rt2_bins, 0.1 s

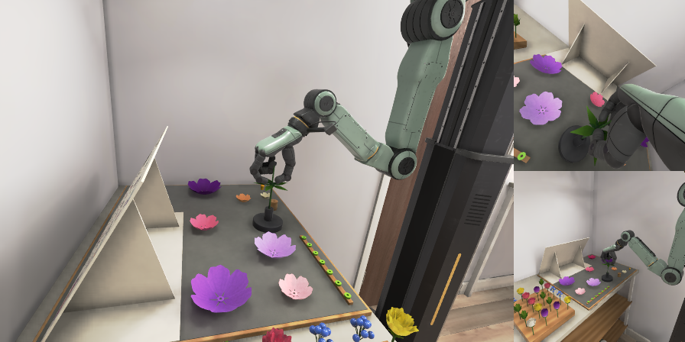R 460 171 144, 0 0 -100, 93 37 0, 8, tips 22 36 129, 24 75 131, 8 53 86, -14 49 76. Base. Camera 437 836 391, 9 -95 -31, -99 -13 9

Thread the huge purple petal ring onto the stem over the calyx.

0 128 128 136 128 128 128 237 128 128 128 128 128 128 128 128 128 128 128 128 128 128 128
